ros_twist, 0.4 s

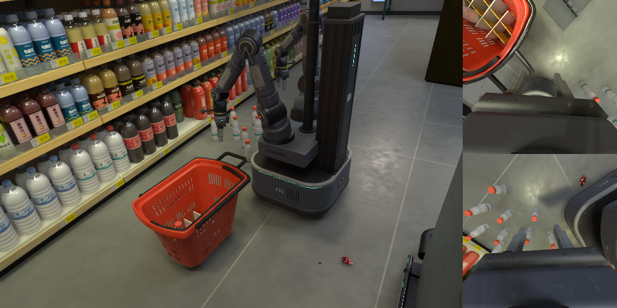R 321 -340 482, 0 -1 -100, -87 50 0, 58. L 305 316 434, 1 13 -99, 73 -68 -8, 58. Base. Camera -654 1373 1198, 55 -65 -52, -79 -61 -8

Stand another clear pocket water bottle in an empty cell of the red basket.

right_twist: {linear: {x: 0.000, y: 0.000, z: 0.000}, angular: {x: 0.00, y: 0.00, z: 0.00}}
right_gripper: {position: 0.058}
left_twist: {linear: {x: 0.092, y: -0.215, z: -0.014}, angular: {x: -0.05, y: 0.05, z: -0.67}}
left_gripper: {position: 0.058}
cmd_vel: {linear: {x: 0.000, y: 0.000}, angular: {z: 0.000}}
